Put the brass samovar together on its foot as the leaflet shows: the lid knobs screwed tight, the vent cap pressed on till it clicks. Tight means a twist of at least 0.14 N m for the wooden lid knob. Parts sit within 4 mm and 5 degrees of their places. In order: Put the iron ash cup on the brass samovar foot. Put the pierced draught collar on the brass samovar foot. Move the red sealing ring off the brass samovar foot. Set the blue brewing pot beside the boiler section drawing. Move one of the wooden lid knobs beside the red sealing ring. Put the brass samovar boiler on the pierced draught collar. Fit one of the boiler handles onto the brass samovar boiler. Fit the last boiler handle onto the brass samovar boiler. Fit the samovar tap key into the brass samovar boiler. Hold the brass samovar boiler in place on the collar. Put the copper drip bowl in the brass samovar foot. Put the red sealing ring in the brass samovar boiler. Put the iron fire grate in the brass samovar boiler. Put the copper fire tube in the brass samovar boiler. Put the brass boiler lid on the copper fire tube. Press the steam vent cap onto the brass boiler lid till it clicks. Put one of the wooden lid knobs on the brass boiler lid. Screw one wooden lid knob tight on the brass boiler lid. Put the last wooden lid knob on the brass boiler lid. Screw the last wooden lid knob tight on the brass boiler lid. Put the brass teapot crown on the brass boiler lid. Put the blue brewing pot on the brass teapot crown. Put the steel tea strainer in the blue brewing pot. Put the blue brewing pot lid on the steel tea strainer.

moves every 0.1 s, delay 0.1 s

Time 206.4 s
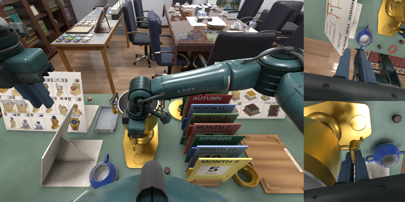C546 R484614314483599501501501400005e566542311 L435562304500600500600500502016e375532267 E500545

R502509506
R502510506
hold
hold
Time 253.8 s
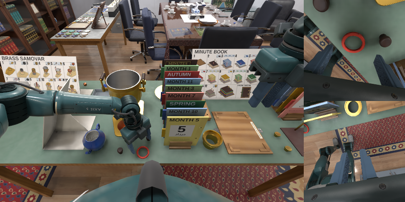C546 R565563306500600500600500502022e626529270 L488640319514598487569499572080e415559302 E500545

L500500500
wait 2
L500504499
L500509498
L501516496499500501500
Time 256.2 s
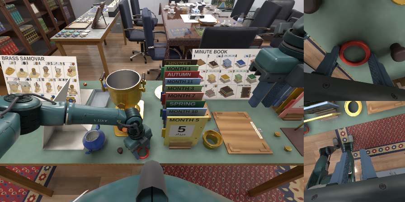C546 R565563306500600500600500502022e626529270 L489653317513598487569501572057e419566301 E500545

L500484501
L499478501
L499475501
L499475501
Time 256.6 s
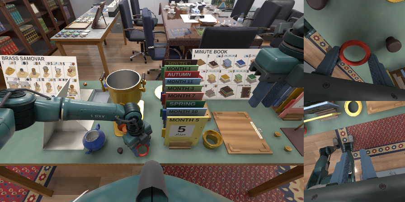C546 R565563306500600500600500502022e626529270 L489646317513598487569500572057e417563301 E500545

L500481500
L500488500
hold
hold
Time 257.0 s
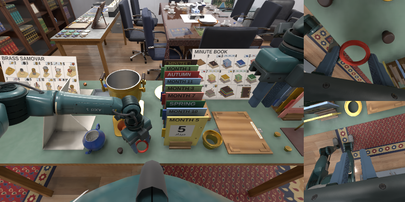C546 R565563306500600500600500502022e626529270 L488638317513598487569500572057e415559302 E500545

L500500500
hold
L500499500
L500494502500499500500
L499486505500497500500
L497473510500493500500
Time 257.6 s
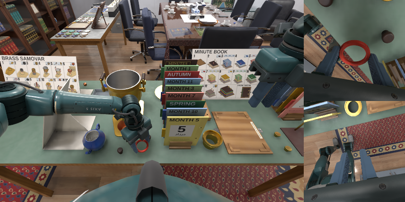C546 R565563306500600500600500502022e626529270 L489637318513598487569501572057e415558302 E500545

L496462514500491500500e491476501
L497453516500489500500
L496450517500488500500
L496449518500487500500
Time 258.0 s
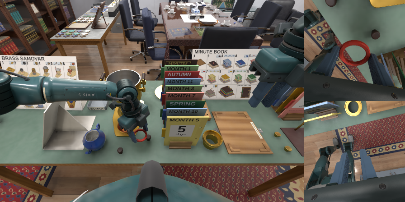C546 R565563306500600500600500502022e626529270 L487622323515598489559500580057e412549302 E500545

L495449520499487500500
L494454524499486500500
L494460529500484500500
L493470534500482500500
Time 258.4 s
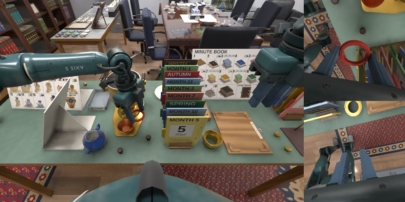C546 R565563306500600500600500502022e626529270 L485601332517598491542501591057e410540302 E500545

L491480537500481500500
L490489539500481500500
L490495540501481500500
L490499541501481500500
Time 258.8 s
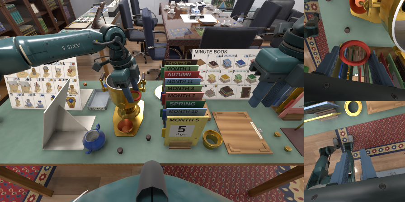C546 R565563306500600500600500502022e626529270 L480591349519598496513501599057e414536303 E500545

L490500542501481500500
L490501541500481501500
L490500541500481501500
L490500541501482500500
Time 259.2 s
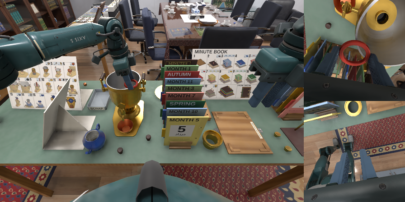C546 R565563306500600500600500502022e626529270 L476591365519598501488501599057e420536306 E500545

L490500539501483500500
L492501530501486500500
L496501520501491501500
L498500510501496501500
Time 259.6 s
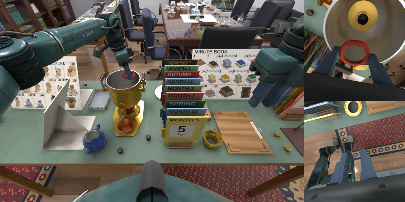C546 R565563306500600500600500502022e626529270 L472591381518598506462501593057e434537309 E500545

hold
hold
hold
L495500498
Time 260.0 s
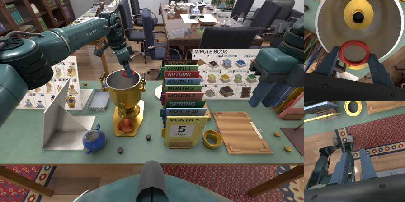C546 R565563306500600500600500502022e626529270 L471591383517598507460500592057e435537309 E500545

L490501496500500499500
L485507494
L484514494
L489523496
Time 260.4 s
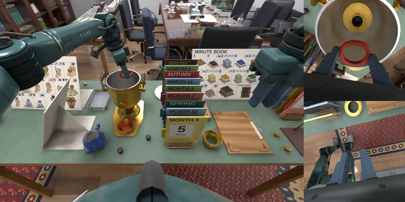C546 R565563306500600500600500502022e626529270 L467593381518598507460500592057e427539308 E500545

L496529498
L500532499
L500532500
L500532500
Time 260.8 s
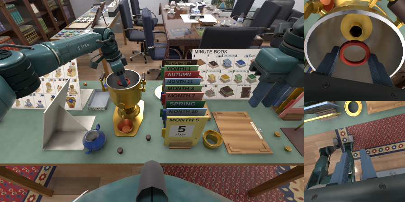C546 R565563306500600500600500502022e626529270 L465603380518598507460501592057e426543307 E500545

L500532501
L501532501
L500530500
L500523500501500500500
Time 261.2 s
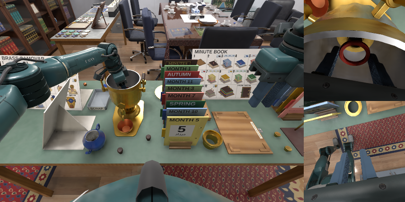C546 R565563306500600500600500502022e626529270 L465617380518598507460501592057e429551307 E500545

L500515500
L500507500
hold
hold
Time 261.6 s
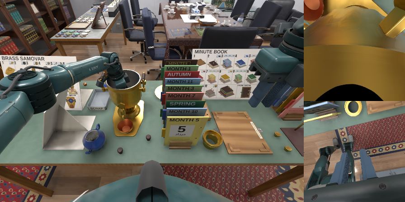C546 R565563306500600500600500502022e626529270 L465624380518598508460500592057e430554307 E500545

L500502499
L501505499
L500506500
L500505500
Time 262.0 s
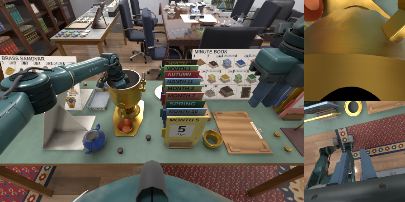C546 R565563306500600500600500502022e626529270 L465626380518598508460500592057e430555307 E500545

L500504500
L500503500
hold
hold
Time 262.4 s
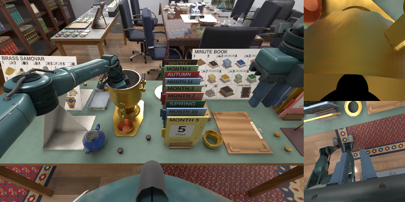C546 R565563306500600500600500502022e626529270 L465627380518598508460500592057e431556307 E500545

hold
L500502500
L500504500
L501506500
L500506500
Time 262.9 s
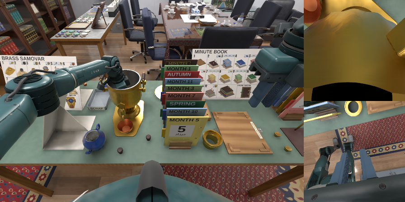C546 R565563306500600500600500502022e626529270 L465629380518598508460500592057e432557307 E500545

L500507500
L500507500
L500506500
L500504500
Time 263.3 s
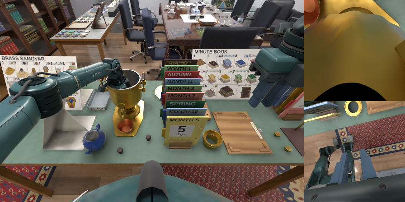C546 R565563306500600500600500502022e626529270 L465631380518598508460500592057e433558307 E500545

L500502500
hold
hold
L500501500500500500514
hold
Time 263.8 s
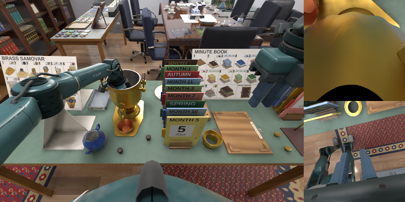C546 R565563306500600500600500502022e626529270 L465632380518598508460500592057e433558307 E500545

hold
hold
hold
hold
L500494500
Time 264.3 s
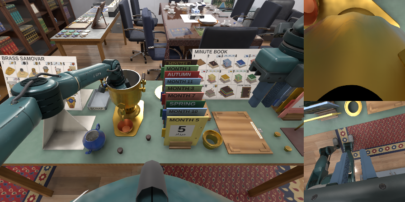C546 R565563306500600500600500502022e626529270 L465632380518598508460500592071e433558307 E500545

L500486500
L500474501
L500465500
L500460500
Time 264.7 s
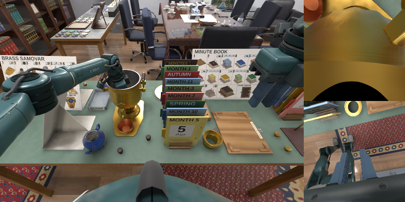C546 R565563306500600500600500502022e626529270 L465622380518598508460500592071e429553307 E500545

L500459500e490475500
L500459500
L499459500
L500459500
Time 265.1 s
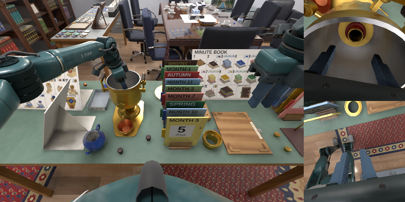C546 R565563306500600500600500502022e626529270 L465607380518598508460500592071e426546307 E500545

L500459499
L498462494500504500500
L495465488500509501500
L492474482500514501500
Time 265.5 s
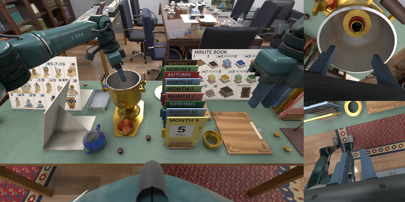C546 R565563306500600500600500502022e626529270 L464590378518598507464500593071e423537307 E500545

L491483477501517501500
L490490475501518502500
L490492475501519502500
L490493475501519502500
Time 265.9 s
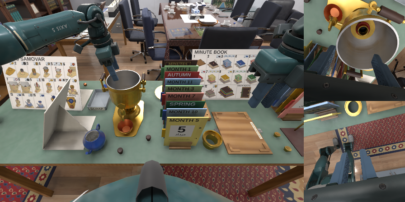C546 R565563306500600500600500502022e626529270 L460583367517598504492497600071e411532302 E500545

L490492475501519502500
L490492476501519502500
L489492475500519502500
L489493475500518502500
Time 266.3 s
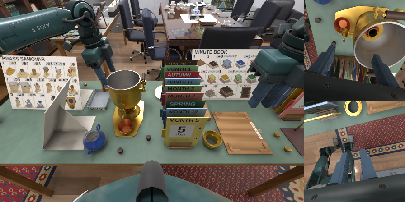C546 R565563306500600500600500502022e626529270 L457580358515599502517495598071e404531298 E500545

L490493475501518502500
L490492475501519502500
L490492475501519502500e485493487
L489492476500519502500
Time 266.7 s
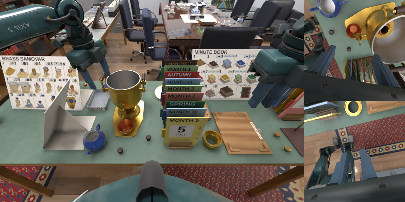C546 R565563306500600500600500502022e626529270 L452576345512599500546494588071e395529291 E500545

L489492476500518502500
L490492475501518502500
L490493475501519502500
L490493476501519502500
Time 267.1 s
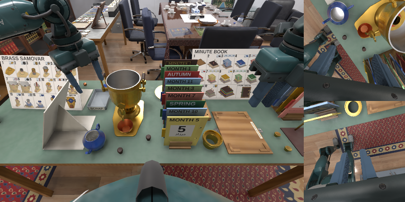C546 R565563306500600500600500502022e626529270 L448573336509600499566495575071e390528287 E500545

L489492476501519502500
L489492475501518502500
L489492475500518502500
L490492476500519502500
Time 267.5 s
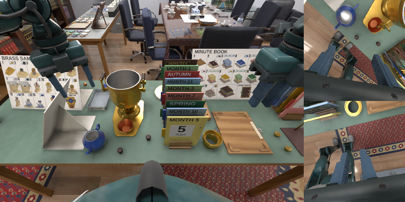C546 R565563306500600500600500502022e626529270 L444569325506600499584496553071e384528280 E500545

L490492476501519502500
L490493476501518502500
L489493476501518502500
L489492476501519502500
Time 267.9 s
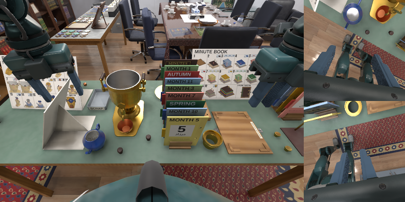C546 R565563306500600500600500502022e626529270 L439566315503600499596497528071e380528274 E500545

L490492476501518502500
L492494481500514502500
L495496487500510501500
L497498494e498496494
